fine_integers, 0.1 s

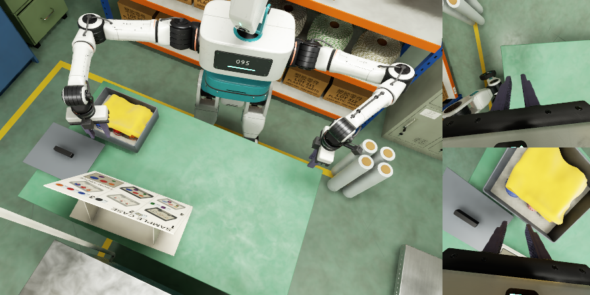R 406 -494 109, 0 0 -100, -25 97 0, 46. L 389 328 131, 0 0 -100, 98 -17 0, 24. Base. Camera 876 -44 1171, -42 2 -91, -14 99 8
40631,-49416,10923,3914,-31152,-74,4585,38934,32803,13102,-24055,-20170,-13,2372,0,0,0

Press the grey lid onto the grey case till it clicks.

41464,-51642,10424,6345,-30745,-71,4585,38928,32805,13108,-24054,-20172,-15,2372,-2,-5,-3
